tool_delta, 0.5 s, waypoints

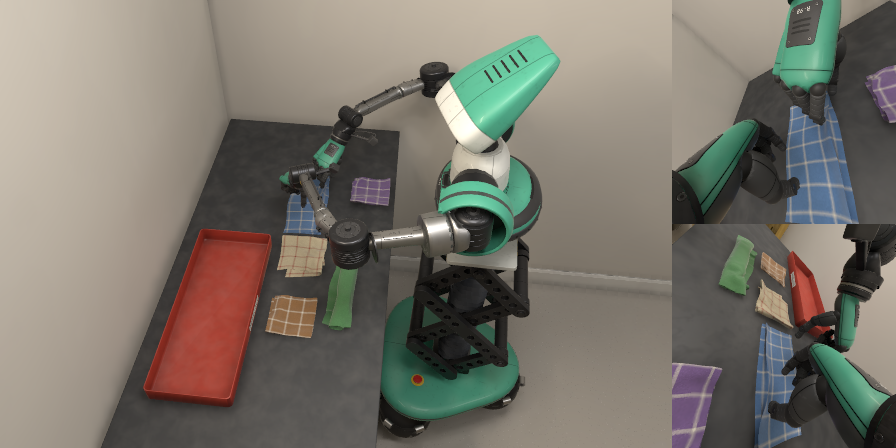R -30 1301 1391, -14 99 8, -55 -1 -84, 28, tips 15 17 124, 15 76 125, 6 44 75, -10 40 66, -22 39 60. L -115 1299 1309, 1 100 -1, 33 -1 -94, 28, tips 15 -17 124, 15 -76 126, 7 -44 75, -10 -40 66, -21 -40 59. Base. Camera 2229, 0 74 68, 100 0 0

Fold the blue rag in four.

R500544517490483449501t500499500i500500500m500500500r500500500l500500500 L492441515501491552501t500501500i500499500m500500500r500500500l500500499 B500500500
